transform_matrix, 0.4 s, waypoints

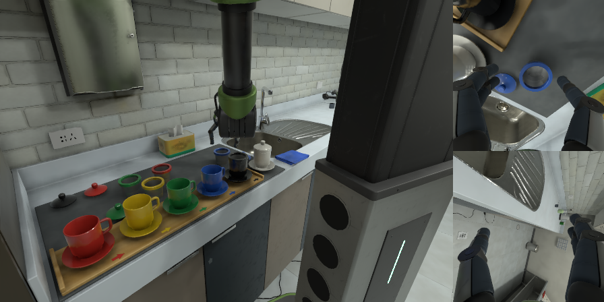R 426 -457 252, 70 -48 -52, 43 -30 85, 126, tips 0 -75 146, 12 74 147, -12 74 147. L 537 66 121, -1 0 -100, 62 78 -1, 96, tips 0 57 145, 12 -56 147, -12 -56 147. Base. Camera -343 418 482, 85 -35 -39, -39 -92 -1
right matrix: 0.566 0.432 0.703 0.426 0.825 -0.297 -0.482 -0.457 0.001 0.852 -0.524 0.252; gripper: 0.126; thumb: 0.000 -0.075 0.146; index: 0.012 0.074 0.147; middle: -0.012 0.074 0.147
left matrix: -0.785 0.620 -0.014 0.537 0.620 0.785 0.002 0.066 0.012 -0.007 -1.000 0.121; gripper: 0.096; thumb: 0.000 0.057 0.145; index: 0.012 -0.056 0.147; middle: -0.012 -0.056 0.147
base: 0.000 0.000 0.000

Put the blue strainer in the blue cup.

right matrix: 0.566 0.431 0.703 0.426 0.825 -0.297 -0.482 -0.457 0.001 0.852 -0.523 0.253
left matrix: -0.842 0.540 -0.001 0.569 0.540 0.842 -0.001 0.065 0.000 -0.002 -1.000 0.098; thumb: 0.000 0.058 0.145; index: 0.012 -0.057 0.147
